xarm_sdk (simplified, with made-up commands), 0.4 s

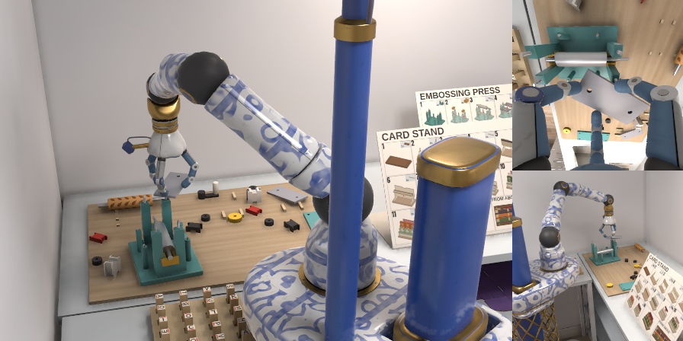R 574 10 191, 1 0 -100, 53 -85 0, 55, tips 0 -34 140, 32 17 139, -32 16 139. Base. Camera -634 921 935, 64 -64 -43, -71 -70 -1
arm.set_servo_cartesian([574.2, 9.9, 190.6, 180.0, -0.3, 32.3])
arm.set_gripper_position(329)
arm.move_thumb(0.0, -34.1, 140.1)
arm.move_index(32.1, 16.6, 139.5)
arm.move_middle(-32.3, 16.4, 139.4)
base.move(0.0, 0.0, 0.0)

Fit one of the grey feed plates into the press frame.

arm.set_servo_cartesian([515.1, 18.9, 177.0, 180.0, 0.4, 60.6])
arm.set_gripper_position(240)
arm.move_thumb(0.0, -34.0, 140.4)
arm.move_index(26.3, 15.3, 138.3)
arm.move_middle(-26.6, 15.5, 138.3)
base.move(0.1, 0.0, 0.0)
